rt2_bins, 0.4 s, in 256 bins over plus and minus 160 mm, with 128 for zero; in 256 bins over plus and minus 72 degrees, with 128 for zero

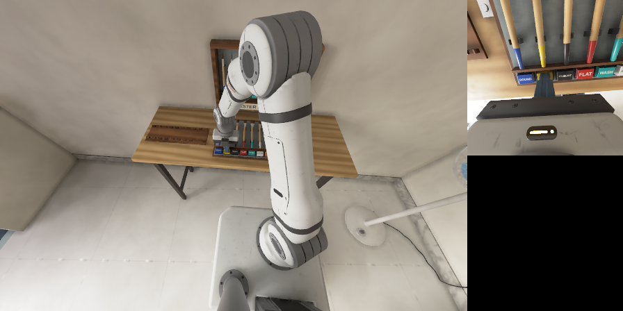R 449 225 25, -1 0 -100, -1 -100 0, 0. Base. Camera -5 156 655, 55 4 -83, 8 -100 0

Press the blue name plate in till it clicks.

0 128 154 133 128 128 128 255 128 128 128
